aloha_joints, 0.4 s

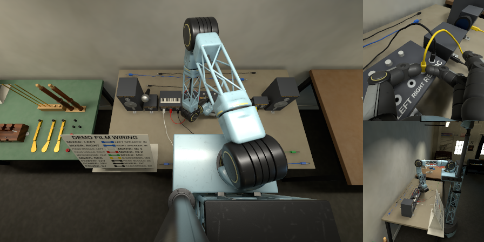R joints -14 84 8 119 64 -78 108, 543 -41 70, 52 -71 -47, -80 -60 1, 7, tips 0 -16 158, 30 95 176, 0 14 160, -30 95 176. Torso joints 788. Base. Head 0 69. Camera -4 204 1113, 36 0 -93, 0 -100 0
[-0.252, 1.462, 0.141, 2.069, 1.117, -1.361, 1.876, 0.05, 0.000, -0.016, 0.158, 0.030, 0.095, 0.176, 0.000, 0.014, 0.160, -0.030, 0.095, 0.176, 0.788, 0.000, 0.000, 0.000, 0.000, 1.200]

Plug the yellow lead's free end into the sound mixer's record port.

[-0.248, 1.427, 0.139, 2.099, 1.123, -1.362, 1.867, 0.11, 0.000, -0.022, 0.157, 0.030, 0.103, 0.172, 0.000, 0.019, 0.160, -0.030, 0.103, 0.172, 0.789, 0.000, 0.000, 0.000, 0.000, 1.198]
